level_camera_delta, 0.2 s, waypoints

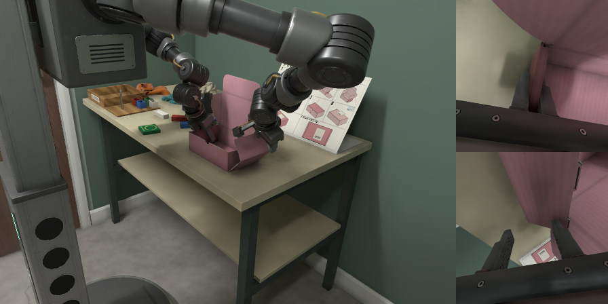R 135 416 978, 14 76 63, -58 -45 68, 57. L -49 492 1185, 38 86 34, 66 0 -75, 9. Base. Camera 521, 1 42 91, 100 -3 0

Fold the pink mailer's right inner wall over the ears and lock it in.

R462512546507502498501 L501508502502499498499 B500500500
